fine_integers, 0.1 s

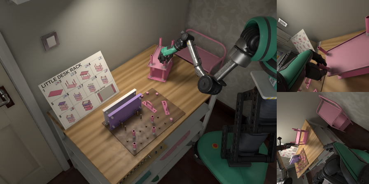R 306 -51 255, -49 86 -13, 64 26 -72, 96, tips 15 -12 123, 21 106 124, 4 106 125, -13 107 122, -28 104 102. L 312 563 175, -4 7 -100, -12 -99 -7, 7, tips 15 -36 124, 23 -57 125, 6 -59 125, -10 -43 56, -22 -42 51. Base. Camera -848 728 1152, 68 0 -74, 0 -100 -1
30592,-5069,25463,-13698,-10132,-1767,9600,1497,-1206,12306,2109,10566,12423,398,10634,12532,-1252,10670,12162,-2813,10437,10222,31207,56259,17457,-30650,1806,639,685,1496,-3606,12378,2343,-5681,12459,581,-5901,12505,-974,-4340,5567,-2194,-4179,5116,0,0,0

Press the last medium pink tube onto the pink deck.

30574,-5067,25469,-13698,-10132,-1768,9600,1492,-1200,12307,2112,10562,12425,393,10631,12533,-1256,10666,12164,-2816,10434,10224,31214,56263,16255,-30651,1806,640,0,1696,-6104,11378,2142,-4583,12060,539,-4448,11802,-987,-4279,5586,-2135,-4109,5142,-6,10,1
